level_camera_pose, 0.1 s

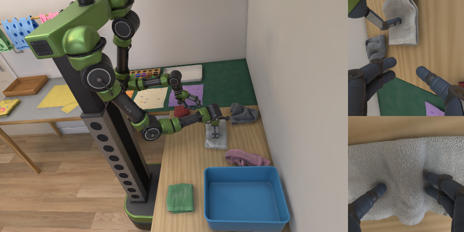R 78 1040 973, 0 100 -1, -12 -1 -99, 60, tips 0 -39 146, 12 37 147, -12 38 147. L -21 951 1125, 66 72 -21, -69 69 22, 30, tips 0 24 146, 12 -23 147, -12 -24 147. Base. Camera 1062, -11 66 74, 99 17 0
R519760493500600499488499401060t500500500i500500500m500500500 L495738531566572479431569522030t500500500i500500500m500500500 B500500500

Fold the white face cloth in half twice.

R519761493500600499488499401041t500512498i500491499m500490499 L495738531566572479431569522031
